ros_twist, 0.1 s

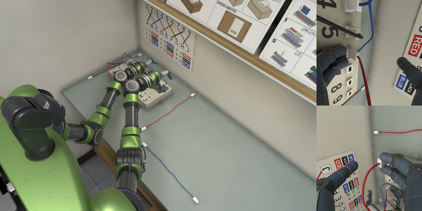R 712 287 204, 76 -2 -65, -65 1 -76, 37, tips 0 -28 146, 12 26 147, -12 26 146. L 783 492 94, 79 2 -62, 61 2 79, 85, tips 0 57 144, 12 -46 147, -12 -44 147. Base. Camera 5 -455 1218, 43 49 -76, 75 -66 0

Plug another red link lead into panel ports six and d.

right_twist: {linear: {x: 0.000, y: 0.000, z: 0.000}, angular: {x: 0.00, y: 0.00, z: 0.00}}
right_gripper: {position: 0.037}
right_thumb: {thumb_x: 0.000, thumb_y: 0.000, thumb_z: 0.000}
right_index: {index_x: 0.000, index_y: 0.000, index_z: 0.000}
right_middle: {middle_x: 0.000, middle_y: 0.000, middle_z: 0.000}
left_twist: {linear: {x: -0.013, y: 0.007, z: 0.021}, angular: {x: 0.00, y: 0.00, z: 0.00}}
left_gripper: {position: 0.105}
left_thumb: {thumb_x: 0.000, thumb_y: 0.000, thumb_z: 0.000}
left_index: {index_x: 0.000, index_y: 0.057, index_z: 0.012}
left_middle: {middle_x: 0.000, middle_y: 0.010, middle_z: 0.001}
cmd_vel: {linear: {x: 0.000, y: 0.000}, angular: {z: 0.00}}
